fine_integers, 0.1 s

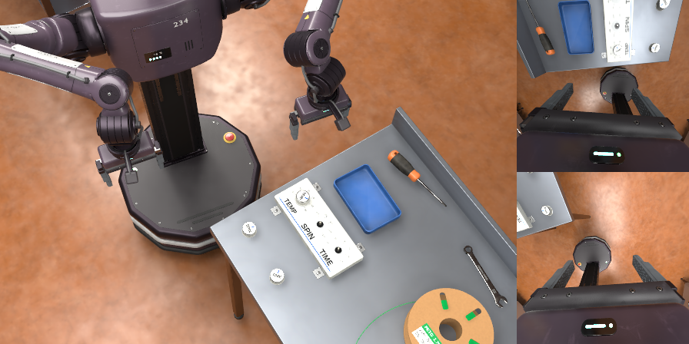R 407 -178 288, 0 0 -100, 0 -100 0, 110. L 444 256 276, 0 0 -100, 0 -100 0, 110. Base. Camera 1160 -163 1713, -41 15 -90, 36 93 -1
40732,-17837,28824,31413,2,-35,11000,44395,25587,27566,-31409,4,48,11000,0,0,0

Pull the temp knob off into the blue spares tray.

40755,-18064,28769,31410,-9,-53,11000,44423,25369,27614,-31415,-1,52,11000,2460,-2110,-379
